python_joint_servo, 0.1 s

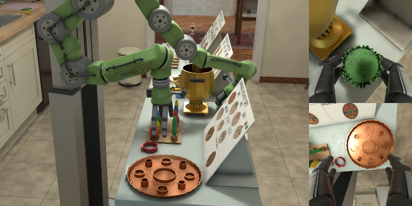R joints -7 -57 66 101 131 137 -142, 312 -157 202, 4 5 -100, 14 -99 -5, 126, tips 18 -74 147, 18 74 147, -18 74 147, -18 -74 147. L joints 23 33 -3 46 13 -113 -108, 438 456 35, -40 27 -88, 57 82 0, 39, tips 19 29 146, 18 -27 146, -18 -38 147, -18 40 146. Torso joints 787. Base. Camera 714 -1441 869, -29 87 -40, 95 32 0
right.servo_j([-0.117, -0.991, 1.157, 1.758, 2.288, 2.394, -2.478])
right.gripper.move(0.126)
right.move_thumb(0.018, -0.074, 0.147)
right.move_index(0.018, 0.074, 0.147)
right.move_middle(-0.018, 0.074, 0.147)
right.move_ring(-0.018, -0.074, 0.147)
left.servo_j([0.394, 0.575, -0.052, 0.807, 0.232, -1.973, -1.883])
left.gripper.move(0.039)
left.move_thumb(0.019, 0.029, 0.146)
left.move_index(0.018, -0.027, 0.146)
left.move_middle(-0.018, -0.038, 0.147)
left.move_ring(-0.018, 0.040, 0.146)
torso.move(0.787)
base.move(0.000, 0.000, 0.000)

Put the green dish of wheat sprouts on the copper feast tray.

left.servo_j([0.392, 0.563, -0.026, 0.827, 0.273, -2.047, -1.820])
left.gripper.move(0.024)
left.move_thumb(0.018, 0.016, 0.143)
left.move_index(0.018, -0.007, 0.140)
left.move_middle(-0.018, -0.017, 0.143)
left.move_ring(-0.018, 0.019, 0.143)
